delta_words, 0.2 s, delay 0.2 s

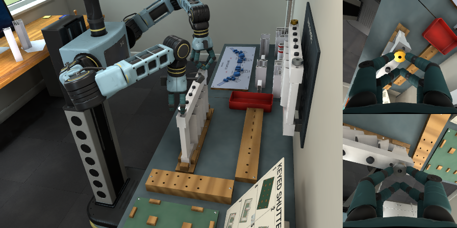R -40 577 896, -8 100 0, 0 0 -100, 22, tips 18 -19 131, 19 19 131, -19 6 126, -19 -6 126. L 81 578 1208, 2 100 -8, 96 0 29, 18, tips 19 17 130, 19 -17 130, -19 -6 126, -19 5 126. Base. Camera 834, -6 56 83, 99 10 0

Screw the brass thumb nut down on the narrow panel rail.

R right 9 up 1 away 14 cw 60 close 15t500515494i500475489m500491496r500509496 L left 18 away 6 cw 65 close 15t500485494i500524490m500510495r500490494 B500500500
